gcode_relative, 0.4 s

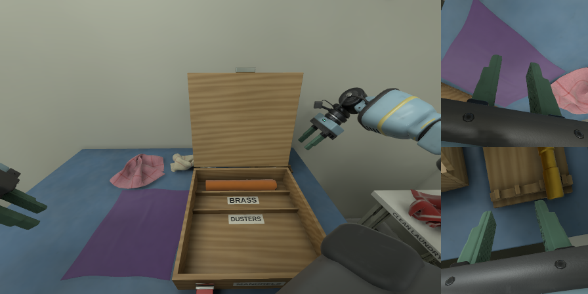R 487 -591 125, 26 49 -83, 88 -47 0, 46. L 553 238 153, 0 -26 -97, 100 -1 0, 30. Base. Head -28 35. Camera 202 -41 461, 72 -38 -57, -47 -88 0

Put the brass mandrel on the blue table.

T1 G91 G1 X48.2 Y8.9 Z-20.1 A1.2 B-0.9 C-0.3 S45.9
